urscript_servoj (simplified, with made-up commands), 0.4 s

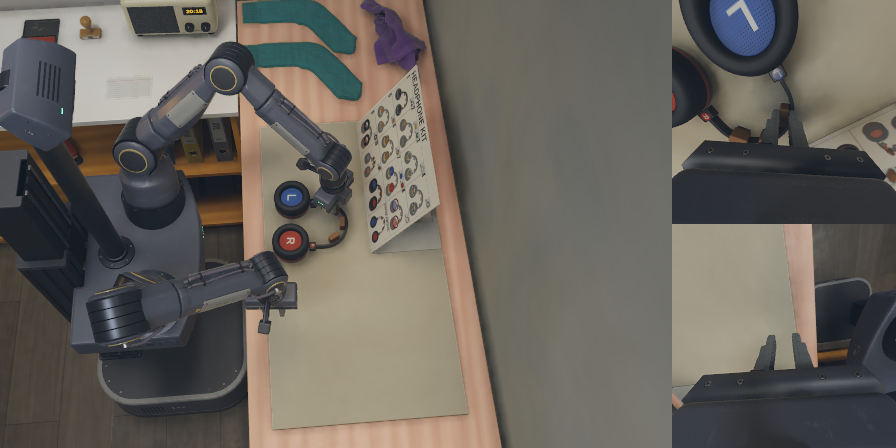R joints 28 10 38 118 -29 62 -60, 362 -221 143, 0 0 -100, -100 8 0, 23. L joints -12 47 5 86 -29 55 -5, 522 86 44, 1 0 -100, 63 78 1, 12. Torso joints 458. Base. Camera 441 -787 1706, 4 44 -90, 100 -8 1
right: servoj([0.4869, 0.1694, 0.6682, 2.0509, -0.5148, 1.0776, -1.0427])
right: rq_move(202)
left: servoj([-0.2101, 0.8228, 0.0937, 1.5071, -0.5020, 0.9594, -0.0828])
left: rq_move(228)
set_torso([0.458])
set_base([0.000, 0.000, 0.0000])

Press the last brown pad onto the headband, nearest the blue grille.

right: servoj([0.4877, 0.1678, 0.6683, 2.0545, -0.5148, 1.0746, -1.0424])
left: servoj([-0.2138, 0.8189, 0.0911, 1.5126, -0.5057, 0.9531, -0.0790])
left: rq_move(239)
set_base([0.000, 0.000, 0.0007])
